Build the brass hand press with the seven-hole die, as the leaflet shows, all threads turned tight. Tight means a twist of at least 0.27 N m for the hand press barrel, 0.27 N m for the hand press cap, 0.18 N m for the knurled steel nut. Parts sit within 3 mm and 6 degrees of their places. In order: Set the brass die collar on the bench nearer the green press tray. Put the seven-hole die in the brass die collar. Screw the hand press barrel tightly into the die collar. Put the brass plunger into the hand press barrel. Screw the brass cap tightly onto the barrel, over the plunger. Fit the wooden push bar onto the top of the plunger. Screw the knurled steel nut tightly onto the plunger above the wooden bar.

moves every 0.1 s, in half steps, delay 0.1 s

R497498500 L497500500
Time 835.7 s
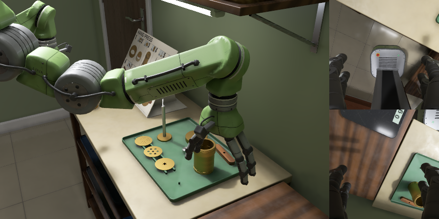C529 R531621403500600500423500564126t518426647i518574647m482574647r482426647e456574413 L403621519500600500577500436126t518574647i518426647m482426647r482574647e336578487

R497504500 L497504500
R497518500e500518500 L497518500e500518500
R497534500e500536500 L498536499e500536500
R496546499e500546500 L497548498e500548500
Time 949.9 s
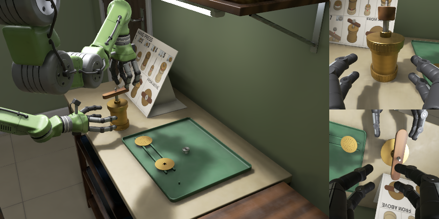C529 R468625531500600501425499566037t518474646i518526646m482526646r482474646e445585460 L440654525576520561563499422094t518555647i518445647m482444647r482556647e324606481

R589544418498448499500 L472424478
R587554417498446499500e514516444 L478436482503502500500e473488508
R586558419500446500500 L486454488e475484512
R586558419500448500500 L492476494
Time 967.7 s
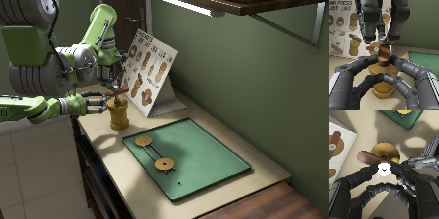C529 R450629538500600500435500424018t519484646i518518646m482506642r482495642e439580464 L443640527577519560562500421016t518515646i518484646m482494642r482505642e322605479

R511502508502612501500r500510495
R514502505500612500500
R516502501500612500500i500475489
R516502499502612501500
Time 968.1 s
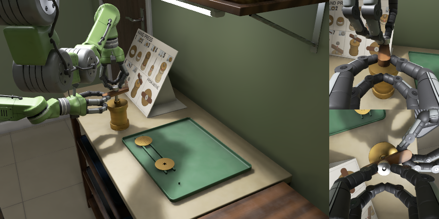C529 R453629540500600500400500495018t519484646i518518646m482506642r482495642e440583466 L443640527577519561562500421016t518515646i518484646m482494642r482505642e322605478

R515502496502612501500
R513502492500612500500i500476490
R512502489500612500500
R509502487500612500500
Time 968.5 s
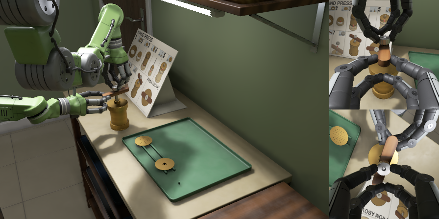C529 R456629539500600500427500568018t519483646i518517646m482506642r482495642e441586466 L443640527577519560562500421016t518515646i518484646m482494642r482505642e322605478

R508502486500612500500
R504502483501612498500i500478491m500491496
R501502484501612498500
R498502482500612500500e499512487
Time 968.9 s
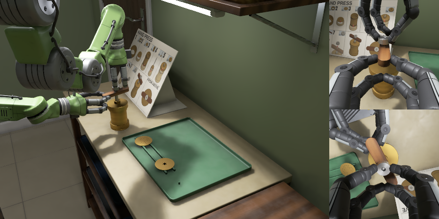C529 R457629536500600500488500599018t519483646i518517646m482506642r482495642e442589465 L443640527577519560562500421016t518515646i518484646m482494642r482505642e322605478

R496502485500602500500e498508486
R494502488501586498500e496508488
R494502491501560498500
R496502495500530500500
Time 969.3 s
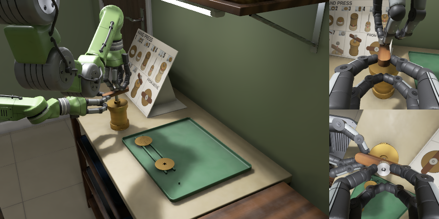C529 R457629533500600500562500579018t519483646i518517646m482506642r482495642e441592462 L443640527577519560562500421016t518515646i518484646m482494642r482505642e322605478

hold
hold
R501502498t500512495i500484494m500493497r500507497
Rt500504498i500494498m500498499r500502499
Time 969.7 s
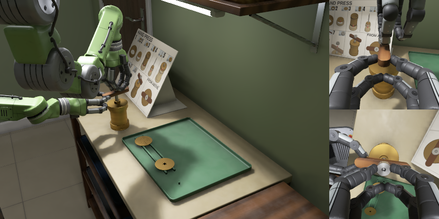C529 R456629533500600500568500574019t518482646i518517646m482507642r482495643e441592462 L443640527577519560562500421016t518515646i518484646m482494642r482505642e322605479

Rt500499500i500501500m500501500r500499500
R500502500500496500500t500499500i500501500m500501500r500499500
R500498500500488500500t500498500i500502500m500502500r500498500
R502492501501474498500t500498500i500502500m500502500r500498500
R505492503501450498500t500495500i500505500m500508501r500492501e500480503 Le498500499
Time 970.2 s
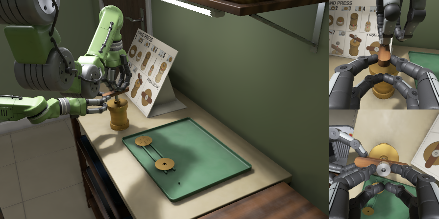C529 R457629533500600500561500579024t518480646i518520646m482509643r482493643e441591462 L443640527577520560562500421016t518515646i518484646m482494642r482505642e322605479

R504496508500428500500i500504500m500511502r500488502
R505498511500410500500m500511503r500488503
R502498514500398500500t500501500m500508503r500491503
R500498514500392500500t500501500m500505502r500494502
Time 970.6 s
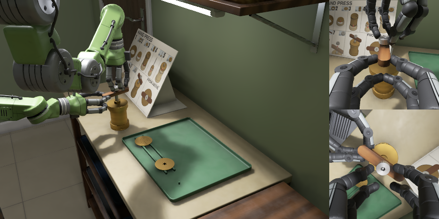C529 R458628535500600500514500599032t518476647i518524647m482519645r482481645e441588463 L443640527577519560562500421016t518515646i518484646m482494642r482505642e322605479

R497498515500390500500
R494498513501390498500
R490500510501390498500m500501500
R487498508500390500500r500499500
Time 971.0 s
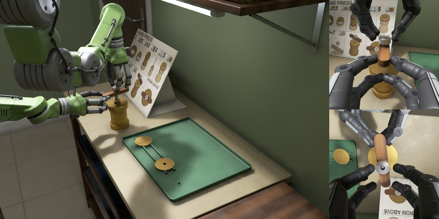C529 R456628539500600500431500573031t518477647i518524647m482523646r482477646e441584465 L443640527577519560562500421016t518515646i518484646m482494642r482505642e322605479

R485498507500392500500
R485498504500390500500e494478501 Le498500499
R483500500500390500500e492480497
R482498497500392500500e493482495 Le503498500
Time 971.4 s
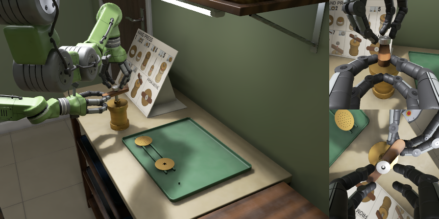C529 R453628540500600500400500502031t518477647i518524647m482523646r482477647e440579465 L443640527577519560562500421016t518515646i518484646m482494642r482505642e322605479

R485498494500392500500
R485500490500390500500
R486498488500390500500
R488500486500390500500
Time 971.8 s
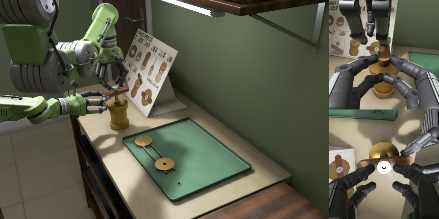C529 R450628539500600500428500431031t518477647i518524647m482523646r482477647e438577463 L443640527577519560562500421016t518515646i518484646m482494642r482505642e322604479

R491498484500390500500
R494498481500390500500
R497498481500392500500
R499500480500392500500
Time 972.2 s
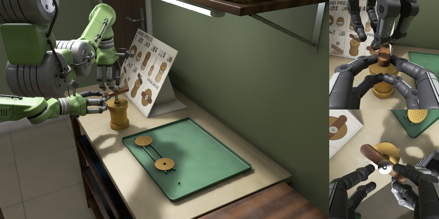C529 R449628536500600500498500400031t518477647i518524647m482523646r482477647e437575460 L443640527577519560562500421016t518515646i518484646m482494642r482505642e322604479

R503500482500390500500
R507498483500390500500
R510498485500390500500
R512500486500390500500
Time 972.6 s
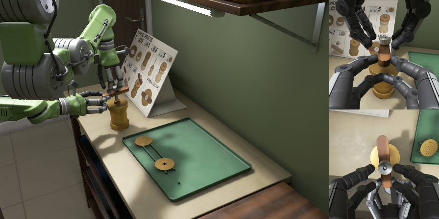C529 R450628533500600500570500429031t518477647i518524647m482523646r482477647e438572457 L443640527577519560562500421016t518515646i518484646m482494642r482505642e322604479

R514498490500390500500
R516498491500392500500e505498496
R516498494500394500500e506500499
R514500498500408500500
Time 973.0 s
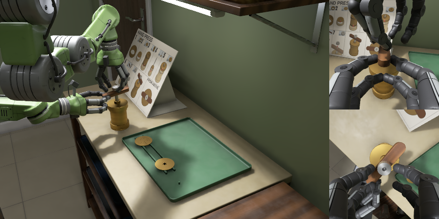C529 R453628531500600500600500499031t518477647i518524647m482523646r482477647e439571456 L443640527577520560562500421016t518515646i518484646m482494642r482505642e322605479

R510498500500426500500
R506500499500456500500
hold
hold
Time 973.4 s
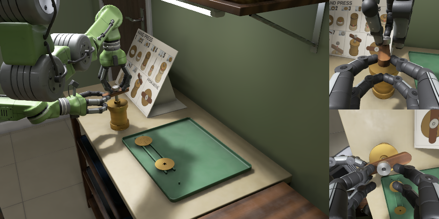C529 R455628532500600500594500534031t518477647i518524647m482523646r482477647e439569456 L443640527577519560562500421016t518515646i518484646m482494642r482505642e322605479

hold
R500498497
hold
R501498496
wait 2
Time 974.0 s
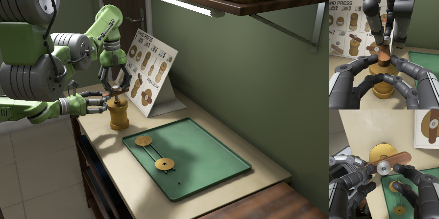C529 R455628531500600500594500533031t518477647i518524647m482523646r482477647e439569456 L443640527577519560562500421016t518515646i518484646m482494642r482505642e322605479

hold
R498500499t500505500i500495500m500495500r500505500
R498500499501500498500
Rt500505500i500495500r500505500
Ri500495500m500495500r500505500
R498500499500506500500t500504499i500495499m500495499r500505499
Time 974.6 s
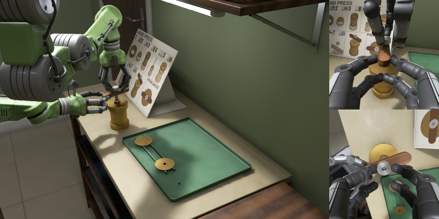C529 R455628531500600500594500533024t518481647i518520647m482519646r482481647e439569456 L443640527577519560562500421016t518515646i518484646m482494642r482505642e322605479

R497502498500516500500t500510496i500486495m500487495r500513495 Lt501481491i499529485
R493502495500536500500t500516493i500478490m500481491r500519491
R491502496500558500500t500517493i500476489m500482491r500518491
R487502498500584500500t500517493i500475489m500487494r500513494
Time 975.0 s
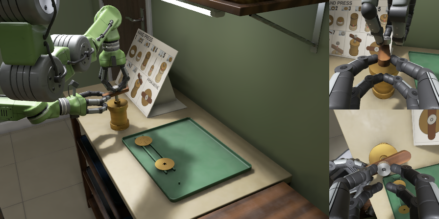C529 R454629531501600500599499516019t518483646i518518646m482506642r482494642e439571455 L443640527577520560562500421016t519515646i518484646m482494642r482505642e322605479

R483502500500602500500t500518493i500474489m500487494r500513494
R483502503500610500500t500520491i500471486m500485492r500516492
R484502506502610501500t500522490i500468484m500482490r500518490
R484502509502610501500t500521491
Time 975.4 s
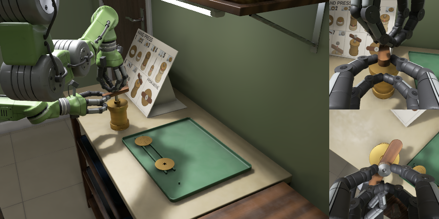C529 R451629532501600500584500446018t518484646i518518646m482505642r482495642e438575456 L443640527577520560562500421016t519515646i518484646m482494642r482505642e322605479

R488502511500612500500t500520491i500470485m500483491r500516491
R489502512499612502500t500519492i500470486m500484492r500516492
R491502513500612500500t500518492i500471487m500485493r500515493
R494502515502612501500i500472488m500486493r500514493
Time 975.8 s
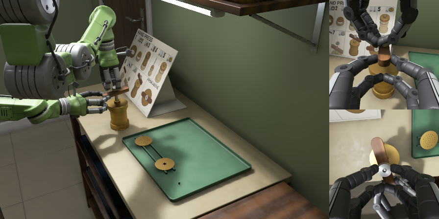C529 R449629535501600500520500402017t519484646i518518646m482505642r482495642e438578460 L443640527577520560562500421016t519515646i518484646m482494642r482505642e322605479

R499502516502612501500t500517493i500473488m500487493r500513493
R502502514500612503500t500516494i500474489m500488494r500512494
R505502513500612503500i500475489
R509502511500612500500t500515494i500476490m500489495r500511495
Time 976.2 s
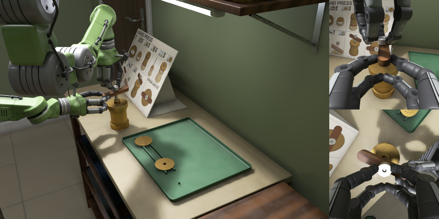C529 R450629538500600500442500418018t519484646i518518646m482505642r482495642e438581463 L443640527577520561562500421016t519515646i518484646m482494642r482505642e322605479

R510504510500610500500i500477491m500490495r500510495
R513504506502610501500t500514494i500478491m500491495r500509495
R515504503502612501500t499513494i500479492m500492496r500508496
R514504500502612501500i500480492
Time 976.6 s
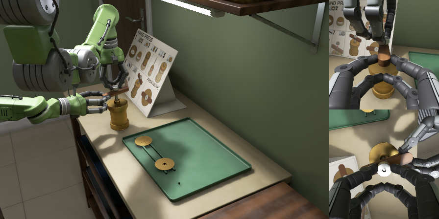C529 R453629540500600500401500484018t519484646i518518646m482506642r482494642e440584466 L443640527577520561562500421016t519515646i518484646m482494642r482505642e322605478

R516502499500612500500i500479492e507510500
R516502494500612500500t500516493i500476490m500489494r500511494e507508497
R516502491500612500500t500519492i500474488m500486492r500514492
R512502489503612500500i500473488m500485492r500515492
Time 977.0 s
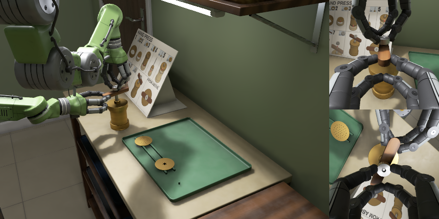C529 R456629539500600500420500561018t519483646i518517646m482506642r482494642e441586466 L443640527577520561562500421016t519516646i518484646m482494642r482505642e322605478

R510502485501612498500
R509502484500612500500
R506502485500612500500m500486493r500514493
R503502482501612498500
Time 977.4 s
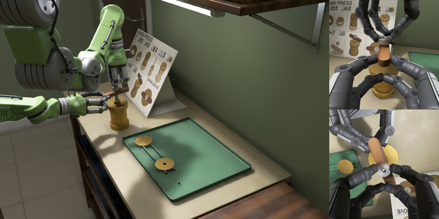C529 R457629536500600500488500599018t519483646i518516646m482505642r482495642e441590464 L443640527577520560562500421016t519516646i518484646m482494642r482505642e322605478

R498502482501610498500i500475489m500487493r500513493e498514486
R496502485500594500500e498510486
R496502488500574500500e497506491
R499502492500544500500 Lt499480491i501529485m500517491r500484491
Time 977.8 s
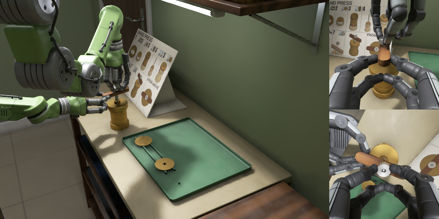C529 R456629533500600500557500582018t518483646i518517646m482505642r482495642e441592462 L443640527577520560562500421016t519516646i518484646m482494642r482505642e322605478

hold
hold
Rt500518493i500476490m500488494r500512494
Rt500514495i500482493m500491496r500509496
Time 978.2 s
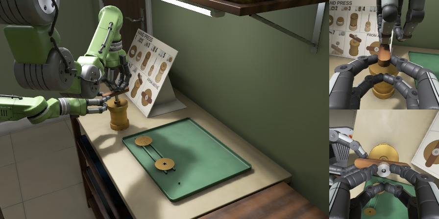C529 R456629533500600500567500574019t518482646i518517646m482506643r482494643e441592462 L443640527577520560562500421016t518515646i518484646m482494642r482505642e322605478

Rt500505499i500493498m500497499r500503499
Rt500499500i500501500m500501500r500499500 Li501529486m500516492r500485492
hold
Rt500499500i500501500m500502500r500498500
R501496498501488498500t500498500i500502500m500502500r500498500
R503492500501474498500t500495500i500505500m500507501r500493501 Lt500481492i501528486
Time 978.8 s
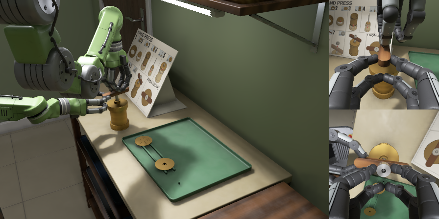C529 R457629533500600500565500576023t519480647i518519646m482508643r482492643e441592461 L443640527577520560562500421016t518515646i518484646m482494642r482505642e322605478

R505492503500450500500t500494499i500505500m500511502r500489502e502480504 Le498500499
R504496508500428500500t500496500i500503500m500512503r500488503e504478508
R503500509500408500500t499500500m500509502r500491502e501478508 Lt500482492i501527487m500515492r500486492e502500501
R502498514500398500500t500502500m500506502r500494502
